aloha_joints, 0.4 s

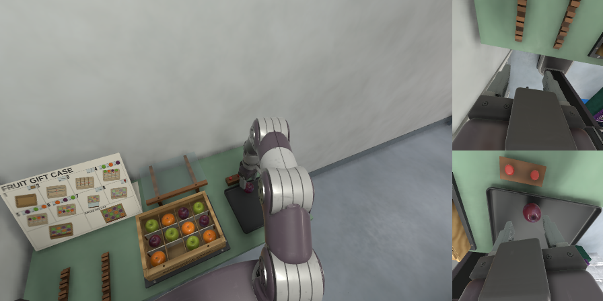R joints 21 51 25 74 1 30 -42, 485 -349 94, 0 1 -100, 35 -94 -1, 62. L joints 50 10 46 108 -1 15 -49, 244 406 169, 0 0 -100, 0 -100 0, 70. Torso joints 808. Base. Camera 17 -33 884, 63 -28 -72, -40 -92 0
[0.872, 0.179, 0.810, 1.887, -0.010, 0.267, -0.863, 0.74, 0.364, 0.892, 0.437, 1.284, 0.015, 0.531, -0.735, 0.66, 0.808, 0.000, 0.000, 0.000]

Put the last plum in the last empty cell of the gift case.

[0.871, 0.179, 0.810, 1.887, -0.013, 0.266, -0.859, 0.74, 0.382, 0.918, 0.421, 1.251, 0.004, 0.548, -0.742, 0.66, 0.808, 0.000, 0.000, 0.000]
